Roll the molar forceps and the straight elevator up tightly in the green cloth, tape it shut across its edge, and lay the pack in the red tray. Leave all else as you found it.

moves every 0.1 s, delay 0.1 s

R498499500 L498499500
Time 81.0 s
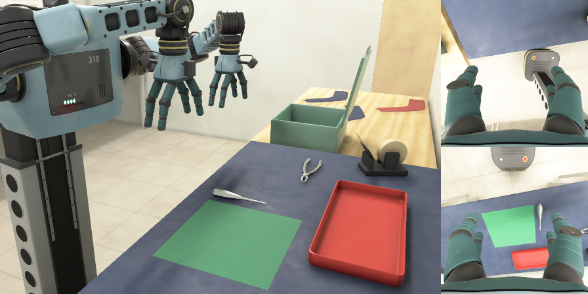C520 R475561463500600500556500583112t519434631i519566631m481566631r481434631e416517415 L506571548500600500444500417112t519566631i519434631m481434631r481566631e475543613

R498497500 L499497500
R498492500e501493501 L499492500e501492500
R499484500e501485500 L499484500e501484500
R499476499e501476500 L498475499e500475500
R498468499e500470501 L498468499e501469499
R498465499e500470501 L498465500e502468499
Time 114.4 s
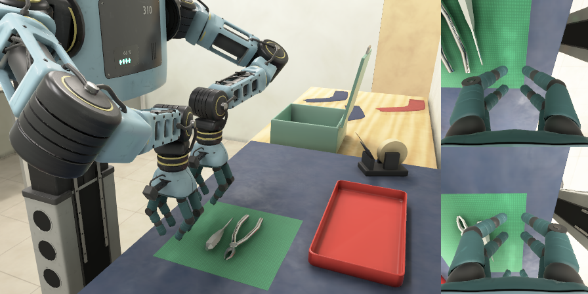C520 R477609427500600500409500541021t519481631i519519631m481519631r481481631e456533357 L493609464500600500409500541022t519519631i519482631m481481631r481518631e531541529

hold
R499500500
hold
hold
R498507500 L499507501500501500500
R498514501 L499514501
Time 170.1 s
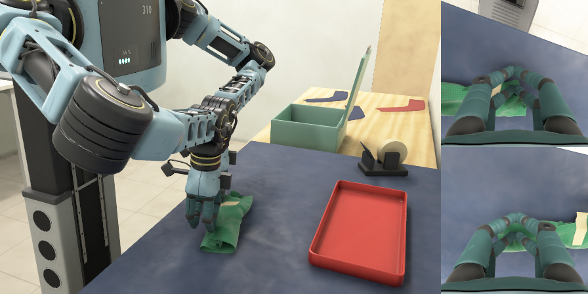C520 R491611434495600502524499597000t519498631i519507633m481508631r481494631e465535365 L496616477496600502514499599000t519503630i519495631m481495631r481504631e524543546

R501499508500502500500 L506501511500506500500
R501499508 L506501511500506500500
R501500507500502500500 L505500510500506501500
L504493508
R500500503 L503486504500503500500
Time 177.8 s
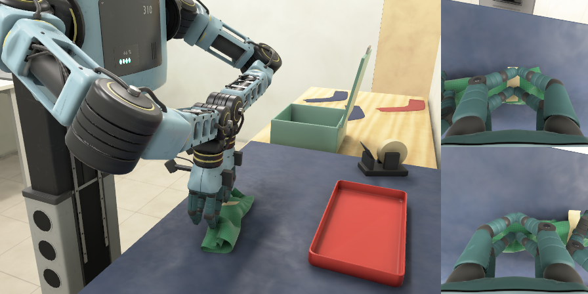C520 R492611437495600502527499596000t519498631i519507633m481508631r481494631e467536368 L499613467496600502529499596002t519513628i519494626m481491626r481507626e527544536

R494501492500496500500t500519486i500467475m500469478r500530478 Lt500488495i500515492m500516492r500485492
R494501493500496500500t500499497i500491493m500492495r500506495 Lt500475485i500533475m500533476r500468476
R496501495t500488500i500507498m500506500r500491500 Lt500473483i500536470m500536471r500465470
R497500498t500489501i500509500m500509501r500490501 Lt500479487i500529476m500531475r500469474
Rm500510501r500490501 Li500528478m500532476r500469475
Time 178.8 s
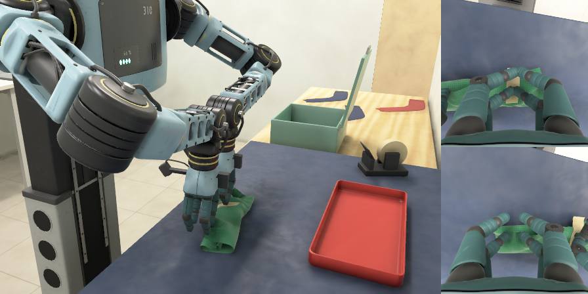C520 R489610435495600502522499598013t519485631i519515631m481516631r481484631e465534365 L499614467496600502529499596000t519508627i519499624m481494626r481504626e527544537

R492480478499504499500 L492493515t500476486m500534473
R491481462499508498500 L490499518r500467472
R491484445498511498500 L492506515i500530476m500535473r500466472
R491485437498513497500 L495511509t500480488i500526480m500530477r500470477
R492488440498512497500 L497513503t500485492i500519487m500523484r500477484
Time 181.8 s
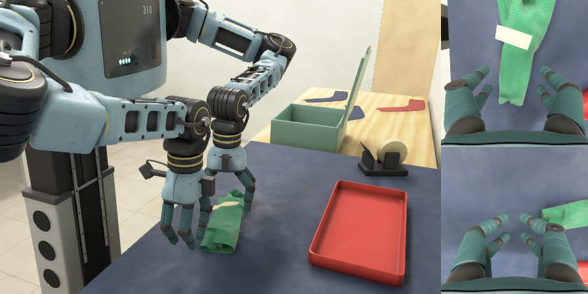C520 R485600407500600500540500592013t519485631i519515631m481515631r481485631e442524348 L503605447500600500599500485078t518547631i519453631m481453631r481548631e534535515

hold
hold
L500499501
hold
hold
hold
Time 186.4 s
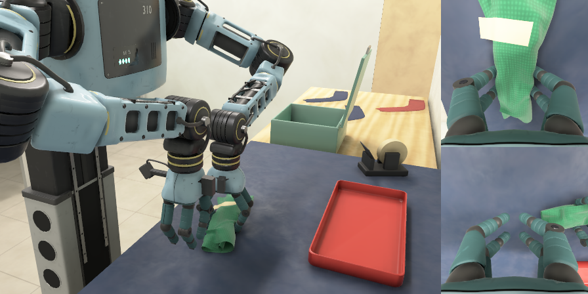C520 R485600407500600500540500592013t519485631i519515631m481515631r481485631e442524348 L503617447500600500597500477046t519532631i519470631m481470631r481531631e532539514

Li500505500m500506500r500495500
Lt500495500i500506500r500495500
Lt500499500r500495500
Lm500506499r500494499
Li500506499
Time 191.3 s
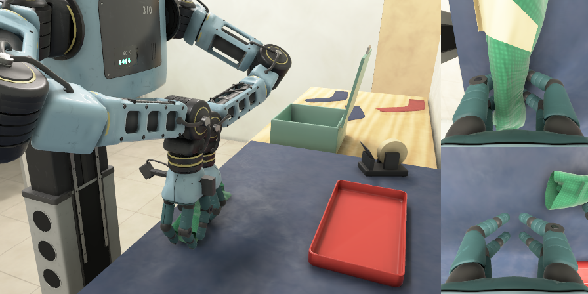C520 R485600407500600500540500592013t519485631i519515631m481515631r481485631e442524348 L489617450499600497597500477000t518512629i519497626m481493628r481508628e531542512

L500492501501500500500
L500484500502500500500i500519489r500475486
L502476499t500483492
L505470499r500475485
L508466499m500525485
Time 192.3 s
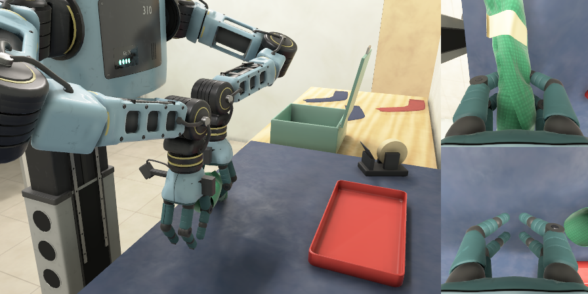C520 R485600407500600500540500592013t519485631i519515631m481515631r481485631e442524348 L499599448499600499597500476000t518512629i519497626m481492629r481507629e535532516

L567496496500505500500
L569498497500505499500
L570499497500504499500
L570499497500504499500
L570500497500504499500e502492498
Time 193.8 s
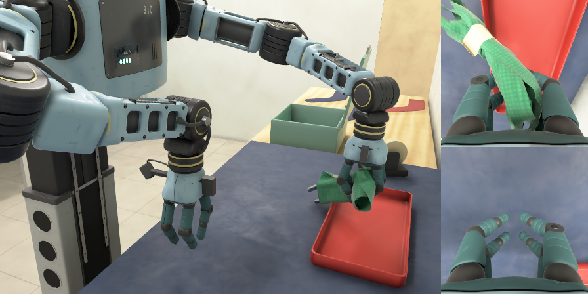C520 R485600407500600500540500592013t519485631i519515631m481515631r481485631e442524348 L576598443498600500591501459000t518511630i519495629m481492630r481508630e535526506

Lt500482491
Lr500472482
Lm500528482
hold
L496499500
L489499496
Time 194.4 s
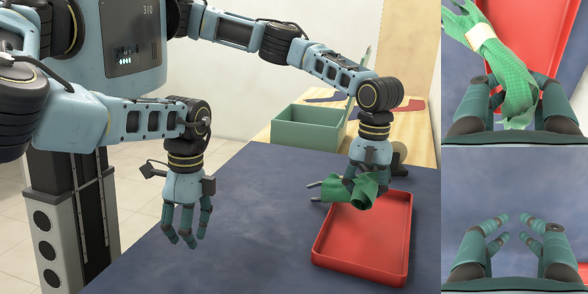C520 R485600407500600500540500592013t519485631i519515631m481515631r481485631e442524348 L577598443499600500591500459000t518510630i519495629m481492630r481507630e535526506

L483499493
L478499490500501500500
L476499489
L475499489
L474500490
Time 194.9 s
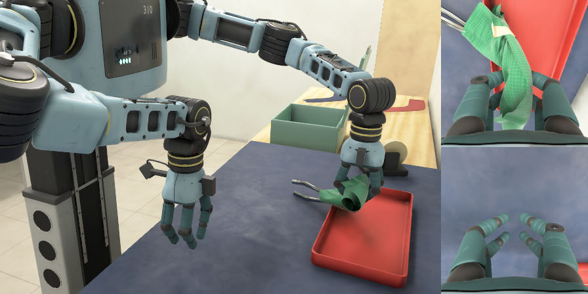C520 R485600407500600500540500592013t519485631i519515631m481515631r481485631e442524348 L570598440500600500591500458000t518510630i519495629m481492630r481507630e535526506

L474500491500501500500
L473500493
L472501495499502500500e501499503
L472501497
L472502499500502500500
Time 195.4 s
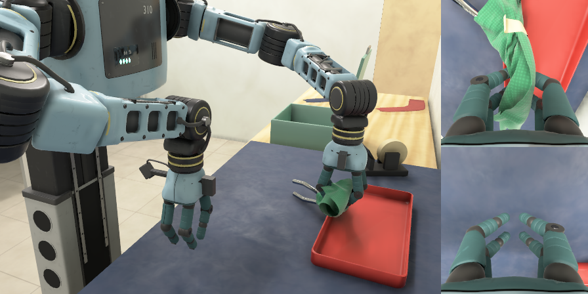C520 R485600407500600500540500592013t519485631i519515631m481515631r481485631e442524348 L560599436500600500590500457000t518510630i519495629m481492630r481507630e536526508

L473503500500502501500
L474504501500503501500
L475505502500503501500
L476507503500504500500
L476508504500504500500
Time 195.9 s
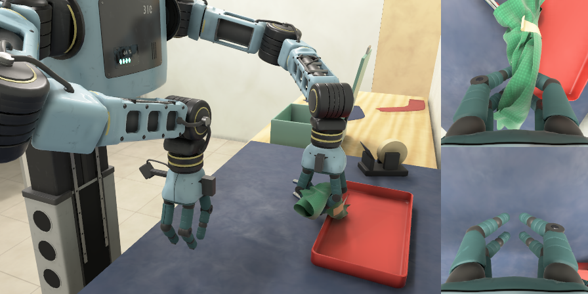C520 R485600407500600500540500592013t519485631i519515631m481515631r481485631e442524348 L550600436500600500589500454000t518510630i519495629m481492630r481507630e536527510

L477509505500504500500
L478509506500504501500
L481509506500504501500
L482510506500504500500
L484511505500504500500
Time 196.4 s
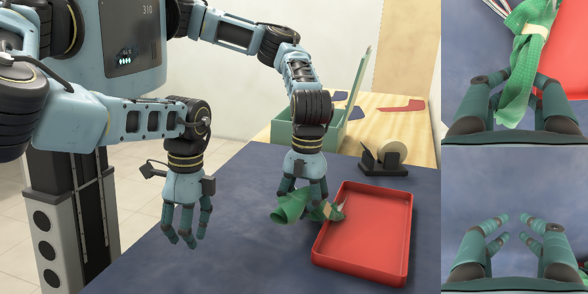C520 R485600407500600500540500592013t519485631i519515631m481515631r481485631e442524348 L541604438500600500586500449000t518510630i519495629m481492630r481507630e535529512

L485511505500504500500
L486511505
L488509505500503500500
L492506504
hold
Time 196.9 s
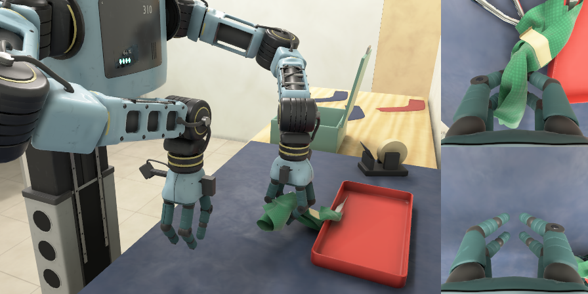C520 R485600407500600500540500592013t519485631i519515631m481515631r481485631e442524348 L536609439500600500583500445000t518510630i519495629m481492630r481507630e535531513

L498501502
hold
hold
hold
R497498491 L497496494500498500500e501495493
R495496481 L494492488500496500500e500496487
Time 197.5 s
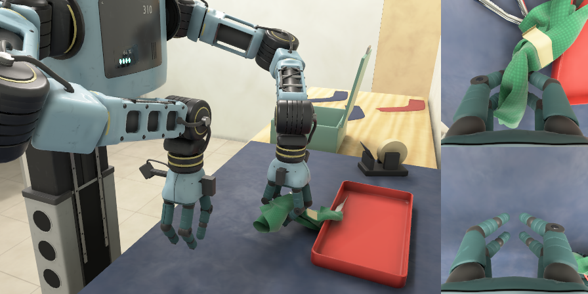C520 R485600407500600500540500592013t519485631i519515631m481515631r481485631e441524348 L535609440500600500583500445000t518510630i519495629m481492630r481507630e535531513

R492495472 L492489482500494500500
R491494467 L490488480500494500500
R491494466 L487489479500494500500
R492494466 L485491479500495500500
R492494466 L482493479499496500500
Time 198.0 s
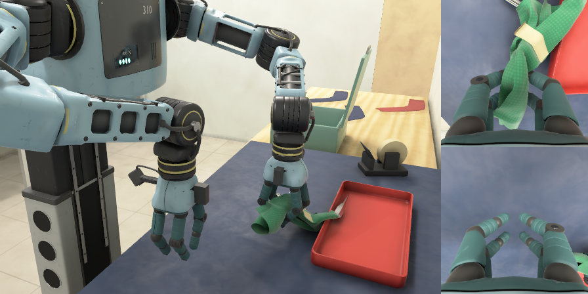C520 R482598394500600501540499592013t519485631i519515631m481515631r481485631e429520344 L531605432499600500587501451000t518510630i519495629m481492630r481507630e534530506

R492494466 L479495480499497500500
R491494466 L476497483
R491495467 L473498486500498500500
R492495468 L470499492500497500500
R493495471 L468499499500497500500
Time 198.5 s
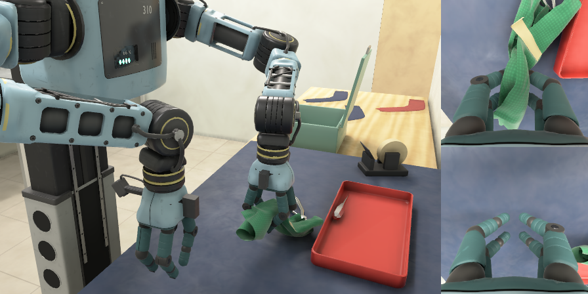C520 R479596380500600501540499592013t519485631i519515631m481515631r481485631e416517343 L522604425500600500589500455000t518510630i519495629m481492630r481507630e532532499

R495496481 L468500505500497500500
R497497490 L468501509500497500500
L468502509500497500500e499502499
L469503507500497500500
L472505501
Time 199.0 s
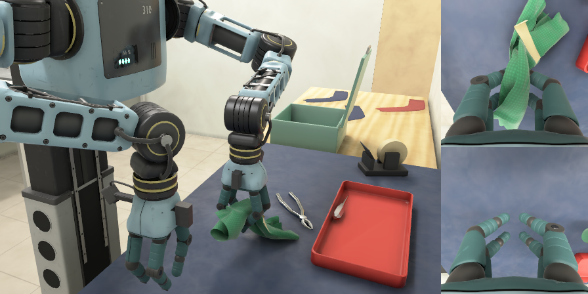C520 R478595375500600500540500592013t519485631i519515631m481515631r481485631e412516344 L509605427500600500591500459000t518510630i519495629m481492630r481507630e531533498

L475506495
L479507490
L483507488
L488505491
hold
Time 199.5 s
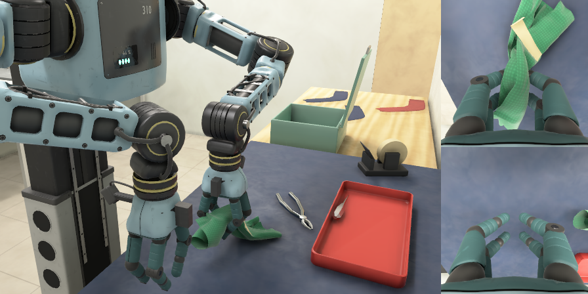C520 R478595374500600500540500592013t519485631i519515631m481515631r481485631e412516344 L501607423500600500591500459000t518510630i519495629m481492630r481507630e528535493

hold
L499500501
hold
hold
L498505498
L497511496
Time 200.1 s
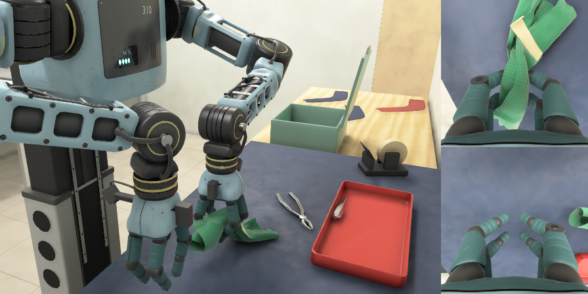C520 R478595375500600500540500592013t519485631i519515631m481515631r481485631e412516344 L500608422500600500591500459000t518510630i519495629m481492630r481507630e528536492

L496515494
L495517494
L495517493
L495515494t500483491m500528483r500473482
L496511496t500492496i500513492m500516491r500485491
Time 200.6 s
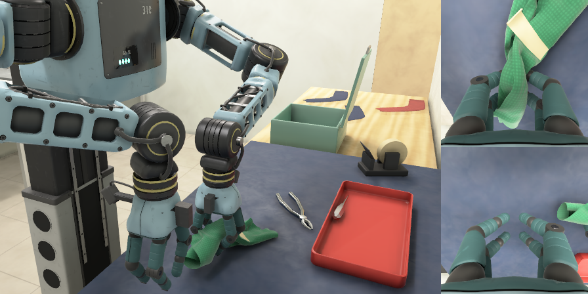C520 R478595375500600500540500592013t519485631i519515631m481515631r481485631e412516344 L498615419500600500591500459000t518510630i519495629m481492630r481507630e524539489

Lt500511501i500488501m500491500r500509500
Lt500525501i500470502m500473501r500528501
L500500501t500528501i500465502m500469501r500532501
Lt500518501i500476502m500476501r500524501
Lt500506500i500489500m500489500r500511500
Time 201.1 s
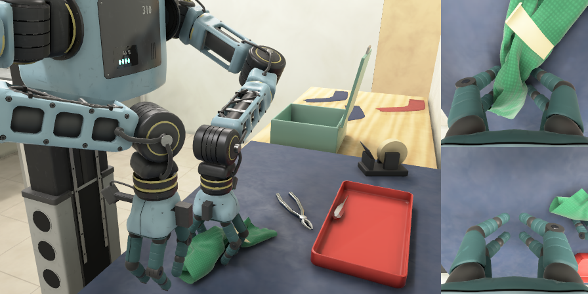C520 R478595375500600500540500592013t519485631i519515631m481515631r481485631e412516344 L498616419500600500591500459054t518536631i519466631m481466631r481534631e524540488

Lm500497500r500503500
L500498501
L500490501
L500480501
L500472503
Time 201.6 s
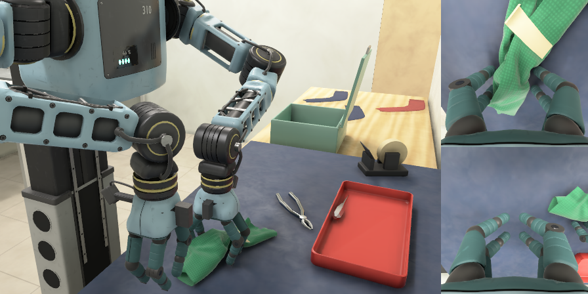C520 R478595375500600500540500592013t519485631i519515631m481515631r481485631e412516344 L498614418500600500591500459058t518537631i519463631m481463631r481537631e524539488

L500468506
L504468516
L508470528
L513473541e522483538
L515475549
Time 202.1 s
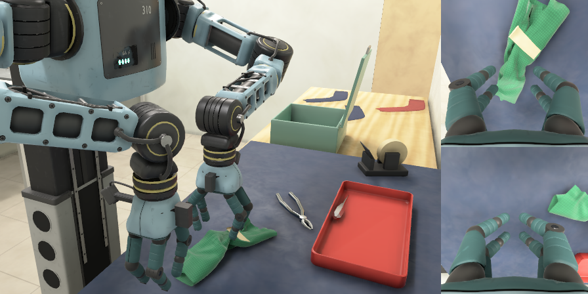C520 R478595374500600500540500592013t519485631i519515631m481515631r481485631e412516344 L500602425500600499591500459058t518537631i519463631m481463631r481537631e530533495

L515479547
L512483540
L507489526
L503495514
hold
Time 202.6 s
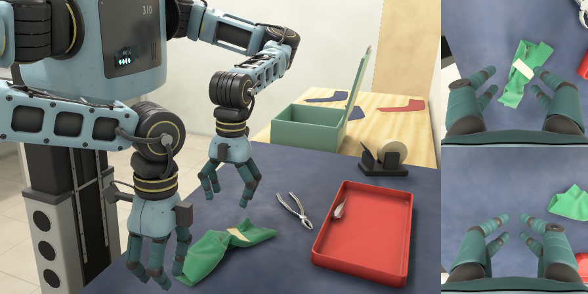C520 R478595375500600500540500592013t519485631i519515631m481515631r481485631e412516344 L505595439500600499591500459058t518537631i519463631m481463631r481537631e535529509

hold
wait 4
R500499502 L500499502
hold
hold
hold
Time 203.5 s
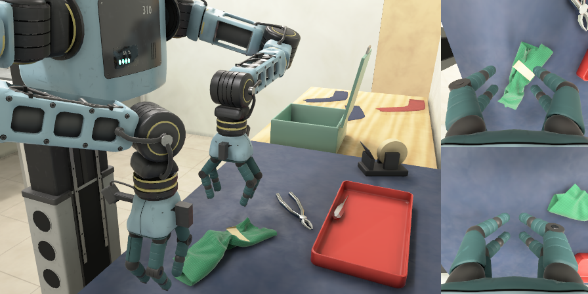C520 R478595375500600500540500592013t519485631i519515631m481515631r481485631e412516344 L505595440500600500591500459058t518537631i519463631m481463631r481537631e535529509

hold
R499503512499486500500t500492500i500508500m500508500r500492500e509500499 L500502503500492500500t500495500i500505500m500505500r500495500
R499506523499473499500e515501499 L501504504500484500500
R499509532499461499500i500507500 L502506505500478500500t500495500i500505500m500505500r500495500
R499510535499456499500m500503500r500497500 L502506506501475500500t500495500i500505500m500505500r500495500
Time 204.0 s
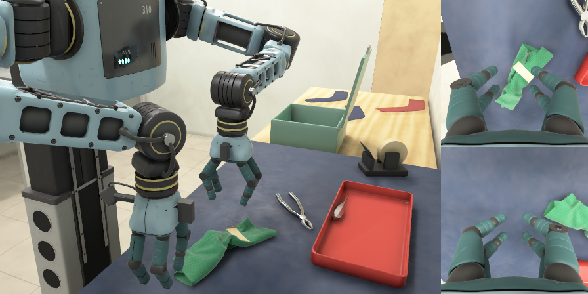C520 R478597380501600499519501598028t519478631i519522631m481522631r481478631e416516343 L506596440500600500596500472050t518532631i519467631m481467631r481533631e535530510

R499511536499454499500 L502507506501475501500t500495500i500505500m500505500r500495500
R499511537499453499500 L502506506501474500500t500495500i500505500m500505500r500495500
R498511537499453499500 L502507506501474500500t500495500i500505500m500505500r500494500
R499510537499454499500e530507502 L502507506501474500500t500495500i500505500m500505500r500494500
R498510537499454499500e534506505 L502507506501475500500t500495500i500505500m500505500r500494500
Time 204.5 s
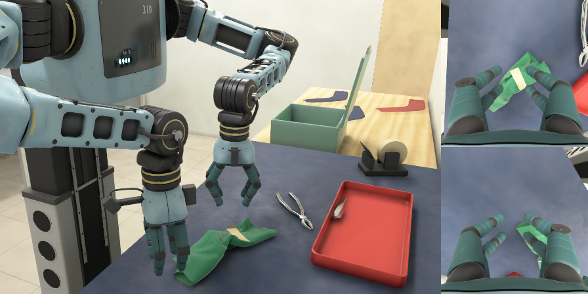C520 R478602394502600499456502590030t519477631i519523631m481523631r481477631e426520344 L507599442499600501600501507035t518525631i519473631m481474631r481526631e534533512

R499511537499454499500 L502507506501475500500t500495500i500505500m500505500r500494500
R499511537499454499500 L502506505500475500500t500495500i500505500m500505500r500494500
R499511536499454498500 L502506505500474500500t500495500i500505500m500505500r500494500
R499511535499455497500 L501506505500474500500t500495500i500505500m500505500r500494500
R501511534498458494500 L501506506501475501500t500495500i500505500m500505500r500494500
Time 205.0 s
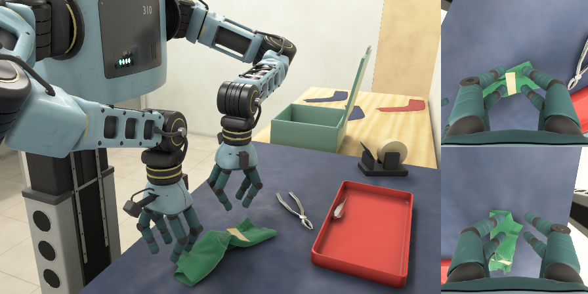C520 R478606408505600499411505545030t519477631i519523631m481523631r481477631e440523347 L508602444498600502591501542021t518517631i519481631m481481631r481517631e533536515

R503511532497465487500 L502506506501475501500t500495500i500505500m500505500r500494500
R504511529496472479500 L502507505501475500500t500495500i500505500m500505500r500494500e498505505
R505509526496478474500 L502507505501474500500t500495500i500505500m500505500e498504505
R505507524497483471500 L501507505501474500500t500497500i500505500m500505500
R504505520498488469500 L501507505501475500500t500497499i500505498m500505498r500495498
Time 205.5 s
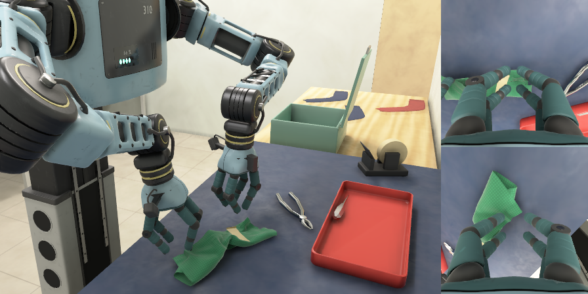C520 R480611419531595499405531506030t519477631i519523631m481523631r481477631e447530351 L509605446497600502570501571006t518510631i519488631m481488631r481510631e532538517

R503504518499493468500e480535506 L502506505501475500500t500492497i500513495m500513495r500487494
R502502515500496467500e469540506 L502506505501475500500t500500501i500501500m500501500r500501500
R501501513500498468500e463541507 L502506505500476500500t500502501
R500500508500499476500e470529506 L501504504500482500500r500504502
Li500499501
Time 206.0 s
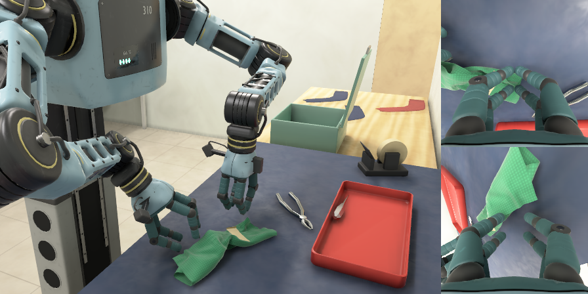C520 R482611426567574502426567498030t519477631i519523631m481523631r481477631e437544354 L509607448496600502543500590002t518509631i519491631m481491631r481509631e531541520

hold
R500500501
hold
L499500501
hold
hold
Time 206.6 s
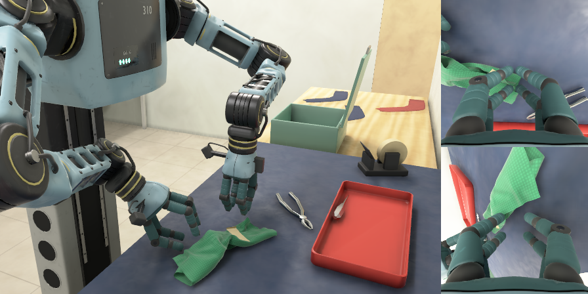C520 R483611426570571502429570498030t519477631i519523631m481523631r481477631e435545354 L510608448496600502540500592003t518509631i519491631m481491631r481510631e531541520

R499500499 L498500500
hold
hold
hold
hold
R502502497 L498508501
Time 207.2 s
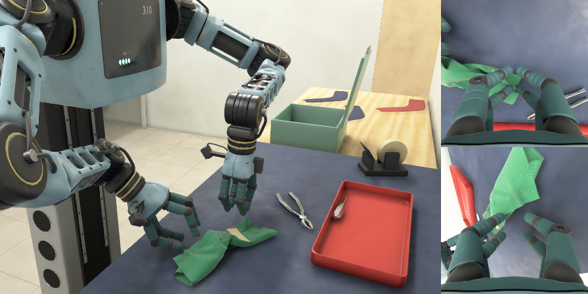C520 R482611425570571502429570498030t519477631i519523631m481523631r481477631e435545354 L509608448496600502540500592003t518509631i519491631m481491631r481510631e531541520

R504505494e493498498 L497516500
R506505491e489497496 L497520500
R505503489e486496495 L498519500
R503501489 L498516501
R500500489 L499514501
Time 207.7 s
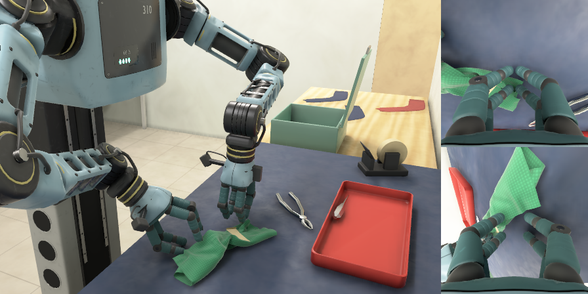C520 R484613422570571502429570498030t519477631i519523631m481523631r481477631e431544353 L509614447496600502540500592003t518509631i519491631m481491631r481510631e530544519

L499509501
hold
L499503501
R500500500
Lr500501500
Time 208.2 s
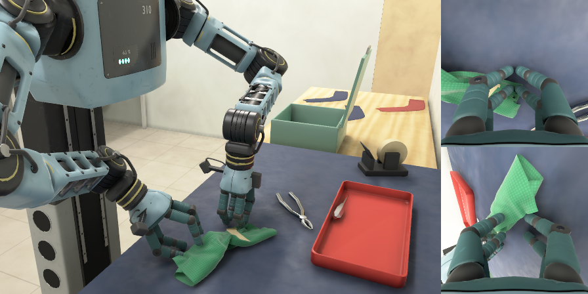C520 R484613420570571502429570498030t519477631i519523631m481523631r481477631e430543352 L509616447496600502540500592003t518509631i519491631m481491630r481509630e529545519

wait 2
Lm500499501
Rt500506500i500495500m500495500r500505500 Lr500502501
hold
Rt500506500i500495500m500495500r500505500
Rt500506500i500495500m500495500r500505500 Lm500498501
Rt500506500i500495500m500495500r500505500 Lr500502502
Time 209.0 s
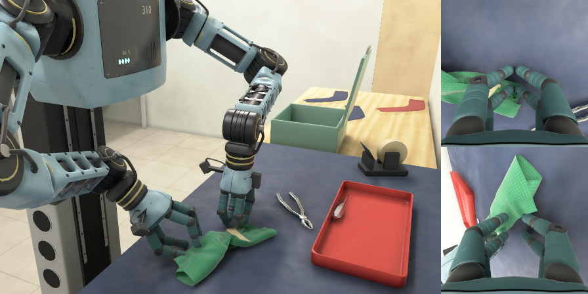C520 R484613420570571502429570498017t519484631i519518631m481518631r481482631e430543352 L509616447496600501540500592003t518509631i519491631m481491631r481509630e529545519

Rt500506500i500495500m500495500r500505500
Rt500506500i500495500m500495500r500505500 Lm500497502
Rt500506500i500495500m500495500r500505500
Rt500506500i500495500m500495500r500505500
Rt500506500i500495500m500495500r500505500
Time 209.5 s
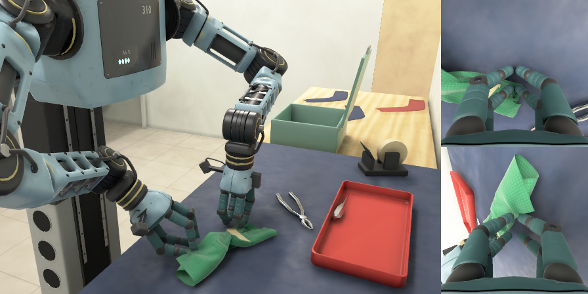C520 R484613420570571502429570498001t519494631i519511631m481511631r481489631e430543352 L509616447496600501540500592003t518509631i519491631m481491631r481509631e529545519

Rt500506500i500495500m500495500r500505500
Ri500494499m500495500r500505500 Lm500497501
Ri500492499m500495500r500505500
Rt500503498i500496498m500494499r500506499 Lr500503502
Rt500505498i500494498m500497499r500503499 Lm500496501
Rt500518490i500476487m500479488r500521488
Rt500528481i500461472m500464472r500536472
Rt500536472i500452457m500456458r500544458 Lr500504501
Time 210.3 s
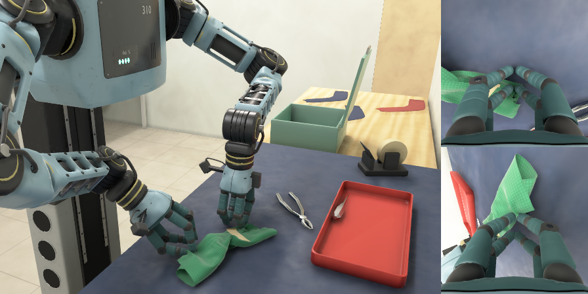C520 R484613420570571502429570498000t518495633i519510632m481505631r481495631e430543352 L509616447496600501540500592003t518509631i519491631m481490631r481509631e529545519

Rm500457459r500543459
Ri500453458m500458460
R500499500500501501500t500535473
R503495499500502507500r500542460 Lr500504502
R506490498500504513500
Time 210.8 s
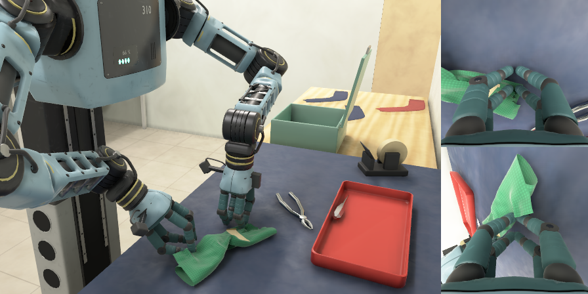C520 R485613420569572501428569499000t519497632i519510633m481504631r481495631e430542351 L509616447496600501540500592003t518509631i519491631m481490631r481509631e529545519

R508486497500505518500
R509485497500505521500 Lr500504502
R510484496501507521500
R511482496502509521500 Lm500498502r500505502
R512482495502511521500
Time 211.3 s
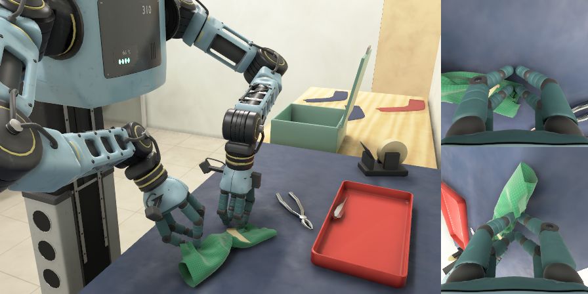C520 R488607418548588497413548506000t519496632i519510633m481504631r481495631e438537351 L509616447496600501540500592003t518509631i519491631m481490631r481509631e529545519

R513482495502511520500
R513482495503512520500
R514482495504513519500 Lm500497501
R514481495504514518500
R515481495505515517500
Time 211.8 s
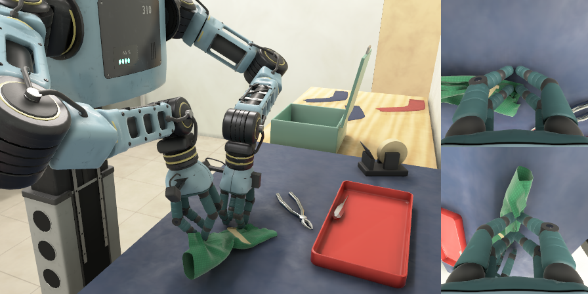C520 R493601415522597495406523524000t519496632i519510633m481504631r481495631e446532352 L509616447496600501540500592003t518509631i519491631m481491631r481510631e529545519

R515481495505515516500
R514483495505514515500
R509487497503510511500
hold
hold
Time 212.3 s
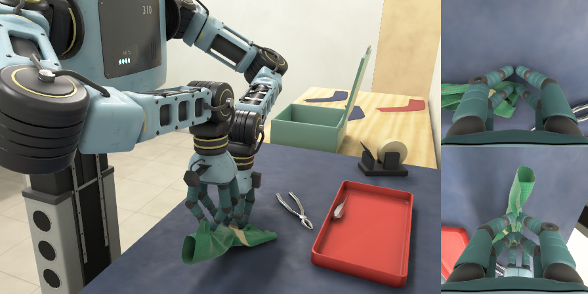C520 R498595413504600499408504540000t519496632i519510633m481504631r481495631e451529353 L509616447496600501540500591003t518509631i519491631m481490631r481510631e529545519

R500499500
hold
hold
R508504499503502505500 Lm500497500
R516507498505504511500 Lr500504501
R523510497508506516500
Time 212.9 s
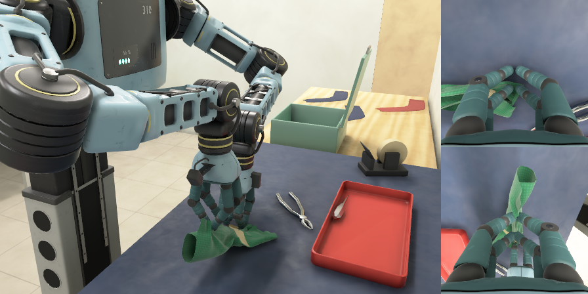C520 R500596413499600501409498542000t519496632i519510633m481504631r481495631e453530354 L509616447496600501540500592003t518509631i519491631m481490631r481509631e529545519

R526512497509506518500
R525514498509506517500
R523515497509506516500 Lm500499501
R521517497509507515500
R519518496509507515500
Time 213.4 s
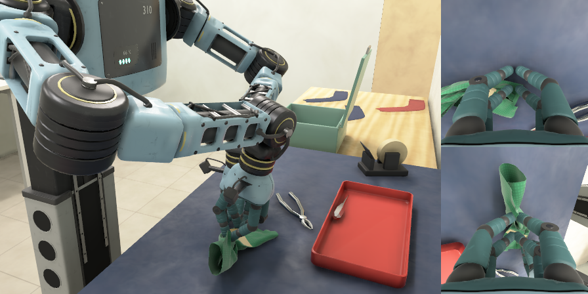C520 R509601412475596514417471547000t519496632i519510633m481504631r481495631e461534361 L509616447496600501540500592003t518509631i519491631m481490631r481509631e529545519

R518518496509506514500 Lr500504502
R516517496508505513500
R511512498506504509500
Lm500499501
Lr500504503
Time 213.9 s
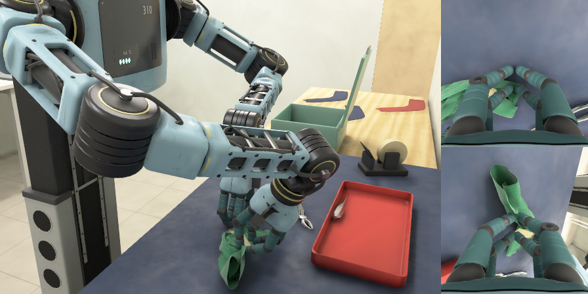C520 R515607411461588526426453549000t519496632i519510632m481504631r481495631e467538369 L509616447496600501540500591003t518509631i519491631m481490631r481509631e529545519

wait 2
Lm500500501r500505502
hold
R499503500
R499507500
R499509500t499531477i500455463m500461465r500539465
Rt499516489i500471482m500477484r500523484
